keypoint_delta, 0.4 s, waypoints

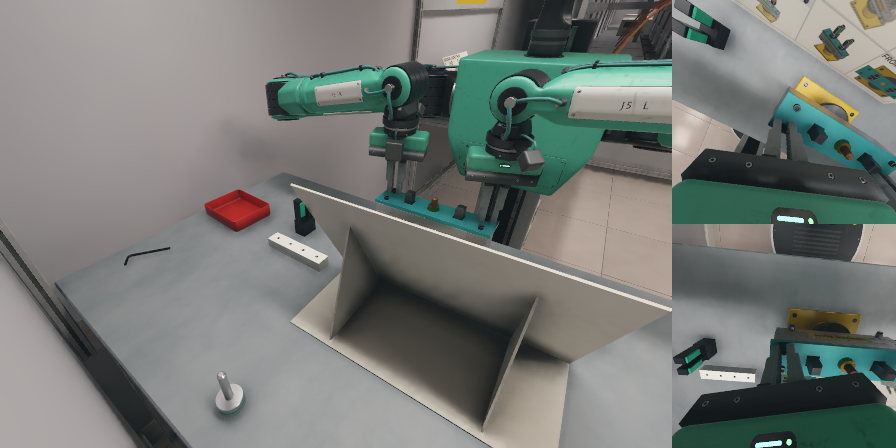R 121 321 630, 0 100 1, 93 0 -37, 9. L 276 322 511, 0 100 0, -96 0 28, 9. Base. Camera 474, -1 55 83, 100 2 0

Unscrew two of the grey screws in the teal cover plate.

R500501501507500481492500516 L500500499509499486491499518 B500500500
